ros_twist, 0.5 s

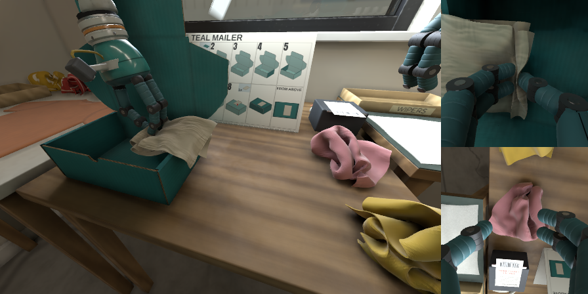R 419 -314 203, -1 0 -100, 11 99 0, 50, tips 0 -34 146, 12 33 146, -12 33 147. L 481 145 98, -7 -22 -97, 28 93 -23, 1, tips 0 12 146, 12 -6 146, -12 -7 146. Base. Head 0 35. Camera 193 0 246, 82 0 -57, 0 -100 0

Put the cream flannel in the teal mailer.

right_twist: {linear: {x: 0.000, y: 0.000, z: 0.000}, angular: {x: 0.00, y: 0.00, z: 0.00}}
right_gripper: {position: 0.051}
right_thumb: {thumb_x: 0.000, thumb_y: 0.000, thumb_z: 0.000}
right_index: {index_x: 0.000, index_y: 0.000, index_z: 0.000}
right_middle: {middle_x: 0.000, middle_y: 0.000, middle_z: 0.000}
left_twist: {linear: {x: 0.023, y: 0.081, z: -0.070}, angular: {x: -0.14, y: 0.05, z: 0.00}}
left_gripper: {position: 0.000}
left_thumb: {thumb_x: 0.000, thumb_y: 0.000, thumb_z: 0.000}
left_index: {index_x: 0.000, index_y: 0.000, index_z: 0.000}
left_middle: {middle_x: 0.000, middle_y: 0.000, middle_z: 0.000}
cmd_vel: {linear: {x: 0.000, y: 0.000}, angular: {z: 0.000}}
head: {pan: 0.00, tilt: 0.00}
